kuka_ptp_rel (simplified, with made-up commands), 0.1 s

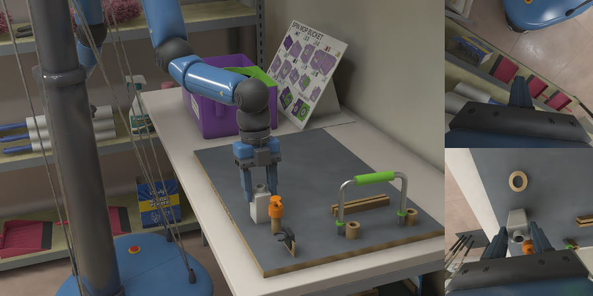R joints 92 10 83 -3 -84 18, 55 -663 888, -5 -14 -99, 94 -35 0, 48. L joints 92 -8 60 0 -52 0, 73 431 671, 0 0 -100, -100 -3 0, 0. Torso joints 820. Base. Camera -602 -1446 1487, 53 74 -43, 80 -60 -6

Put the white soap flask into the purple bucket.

R: GRIP(35.8)
